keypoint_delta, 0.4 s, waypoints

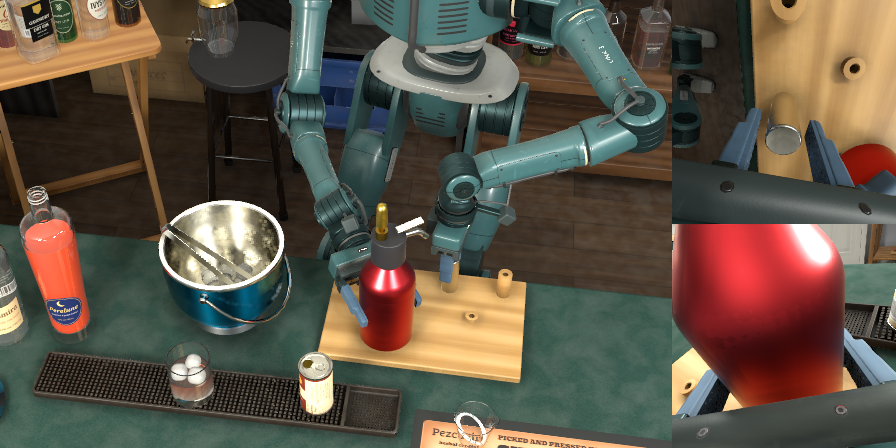R 73 1383 1218, 42 26 -87, -90 0 -44, 90. L 183 1395 1328, -1 100 1, -35 0 -94, 44. Base. Camera 1467, -1 70 72, 100 1 0

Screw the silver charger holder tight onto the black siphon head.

R500500500495499497505500503 L501514501499499499499499499
